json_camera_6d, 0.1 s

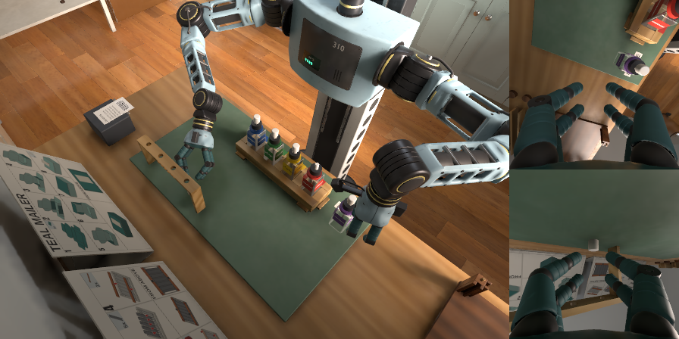R -186 12 950, -21 98 2, 97 21 -14, 32, tips 18 -24 131, 19 24 131, -19 24 131, -19 -24 131. L 232 120 686, 0 56 83, 42 -75 51, 30, tips 19 24 131, 19 -23 131, -19 -23 131, -19 23 131. Base. Camera 1659, 1 -56 -83
{"right": {"position": [-0.186, 0.012, 0.950], "rotation": [0.142, 0.009, 0.990, 0.967, 0.211, -0.141], "gripper": 0.032, "thumb": [0.018, -0.024, 0.131], "index": [0.019, 0.024, 0.131], "middle": [-0.019, 0.024, 0.131], "ring": [-0.019, -0.024, 0.131]}, "left": {"position": [0.232, 0.120, 0.686], "rotation": [-0.908, -0.346, 0.236, 0.419, -0.751, 0.510], "gripper": 0.030, "thumb": [0.019, 0.024, 0.131], "index": [0.019, -0.023, 0.131], "middle": [-0.019, -0.023, 0.131], "ring": [-0.019, 0.023, 0.131]}, "base": [0.000, 0.000, 0.000]}

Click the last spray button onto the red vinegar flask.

{"right": {"position": [-0.189, 0.015, 0.950], "rotation": [0.140, 0.024, 0.990, 0.965, 0.219, -0.142], "gripper": 0.032, "thumb": [0.018, -0.024, 0.131], "index": [0.019, 0.024, 0.131], "middle": [-0.019, 0.024, 0.131], "ring": [-0.019, -0.024, 0.131]}, "left": {"position": [0.233, 0.120, 0.686], "rotation": [-0.908, -0.347, 0.236, 0.419, -0.751, 0.510], "gripper": 0.031, "thumb": [0.019, 0.023, 0.131], "index": [0.019, -0.023, 0.131], "middle": [-0.019, -0.023, 0.131], "ring": [-0.019, 0.022, 0.131]}, "base": [0.000, 0.000, 0.000]}
